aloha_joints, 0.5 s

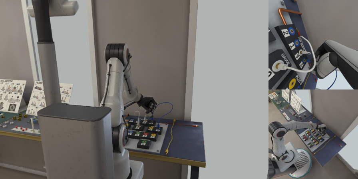R joints -7 21 115 98 -31 -110, 692 -52 924, 11 -60 -79, 98 18 0, 0, tips 25 57 155, 27 73 157, 9 62 97, -14 58 86, -30 57 77. Torso joints 500. Base. Camera -601 -310 1477, 92 28 -26, 29 -96 -2
[-0.127, 0.358, 2.000, 1.710, -0.546, -1.914, 0.00, 0.025, 0.057, 0.155, 0.027, 0.073, 0.157, 0.009, 0.062, 0.097, -0.014, 0.058, 0.086, -0.030, 0.057, 0.077, 0.500, 0.000, 0.000, 0.000]

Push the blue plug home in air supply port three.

[-0.130, 0.371, 2.007, 1.673, -0.549, -1.869, 0.00, 0.030, 0.090, 0.132, 0.034, 0.043, 0.132, 0.010, 0.064, 0.090, -0.015, 0.059, 0.079, -0.030, 0.059, 0.072, 0.500, 0.000, 0.000, 0.000]
